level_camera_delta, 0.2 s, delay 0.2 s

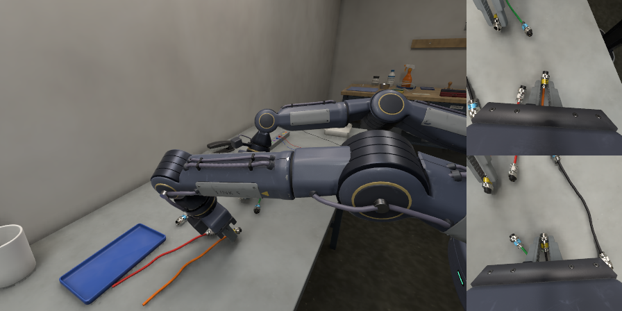R 27 397 636, -30 92 -25, -65 0 76, 17. L -16 396 460, 40 86 30, 60 0 -80, 14. Camera 1275, -1 40 92, 100 2 0

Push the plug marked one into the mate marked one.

R540450489499487500483 L542448492504482498486
